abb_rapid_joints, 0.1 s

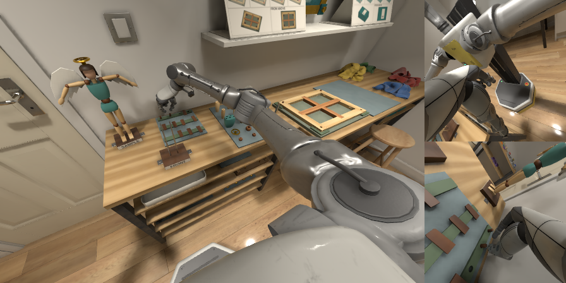R joints 70 33 -46 65 88 -65 -62, 827 -107 65, 37 0 -93, -1 100 0, 6, tips 16 35 134, 17 67 136, 7 47 80, -11 43 71. L joints 15 92 19 131 153 -105 -72, 306 363 218, 0 0 -100, 71 71 0, 104, tips 9 10 133, 25 -112 135, 6 -113 135, -11 -113 131. Torso joints 581. Base. Head -26 46. Camera 128 -33 501, 62 -31 -72, -44 -90 0
T_ROB_R: MoveAbsJ [69.8,33.5,-46.2,65.1,87.7,-64.9,-62.2], vmax, fine, tool0;
T_ROB_R: g_MoveTo 6.3;
T_ROB_R: Set_thumb [16.0,34.5,133.7];
T_ROB_R: Set_index [16.8,67.1,135.6];
T_ROB_R: Set_middle [7.0,47.0,79.9];
T_ROB_R: Set_ring [-10.7,43.4,71.3];
T_ROB_L: MoveAbsJ [14.7,91.8,19.0,131.1,152.7,-104.6,-72.0], vmax, fine, tool0;
T_ROB_L: g_MoveTo 103.7;
T_ROB_L: Set_thumb [8.8,10.0,133.1];
T_ROB_L: Set_index [24.9,-112.4,134.9];
T_ROB_L: Set_middle [6.5,-112.6,135.3];
T_ROB_L: Set_ring [-11.3,-113.2,131.3];
Set_torso [581.1];
Set_base [0.0,0.0,0.0];
Set_head [-26.1,45.8];

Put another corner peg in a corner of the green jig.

T_ROB_R: MoveAbsJ [69.5,33.2,-46.2,64.3,87.3,-64.2,-62.9], vmax, fine, tool0;
T_ROB_R: Set_thumb [16.4,34.4,133.8];
T_ROB_R: Set_index [16.3,66.3,135.5];
T_ROB_R: Set_middle [6.9,46.6,79.6];
T_ROB_R: Set_ring [-10.9,43.2,70.8];
T_ROB_L: MoveAbsJ [14.6,91.8,19.1,131.1,152.8,-104.7,-72.0], vmax, fine, tool0;
Set_base [0.0,-0.1,0.0];
